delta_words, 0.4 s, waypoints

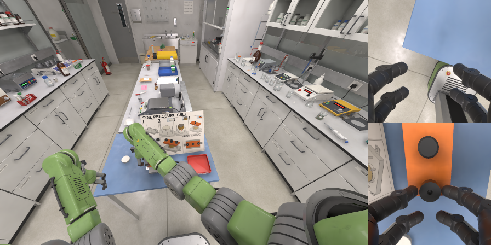R -231 678 390, 0 100 0, 12 -1 -99, 29, tips 19 -22 146, 18 23 146, -18 16 144, -18 -16 145. L -447 666 230, 0 100 0, 90 0 44, 56, tips 18 37 147, 18 -36 146, -18 -36 146, -18 36 146. Base. Camera 775, 0 68 73, 100 0 0

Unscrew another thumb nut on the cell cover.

R right 6 away 14 cw 55 close 1t500500500i500500500m500507502r500493502 L right 1 near 1 open 1t500500500i500500500m500500500r500500500 B500500500
